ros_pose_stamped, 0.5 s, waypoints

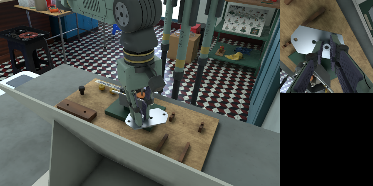R 641 381 91, -7 5 -100, 95 -32 -8, 14. Camera 967 666 437, -62 -56 -55, -69 72 5
pose: {position: {x: 0.6413, y: 0.3813, z: 0.0913}, orientation: {x: -0.811, y: -0.584, z: 0.015, w: 0.039}}
gripper: {position: 0.0136}

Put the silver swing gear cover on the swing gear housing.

pose: {position: {x: 0.6316, y: 0.3722, z: 0.1378}, orientation: {x: -0.533, y: -0.846, z: 0.020, w: 0.018}}
gripper: {position: 0.0001}
